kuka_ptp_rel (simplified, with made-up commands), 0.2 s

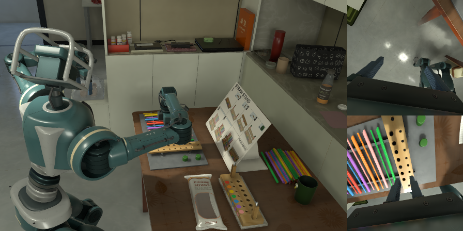R joints 92 16 -92 78 -88 89 -88, 515 -44 884, 0 0 -100, -52 -86 -1, 25. L joints 2 102 8 110 105 -95 21, 353 441 973, 0 0 -100, 0 -100 0, 110. Torso joints 307. Base. Camera -355 -1002 1766, 59 62 -52, 74 -67 4

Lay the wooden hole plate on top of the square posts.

R: PTP_REL {A1 -1.90, A2 0.04, A3 -1.01, A4 0.13, A5 -1.46, A6 -1.94, A7 0.13}
R: GRIP(64.8)
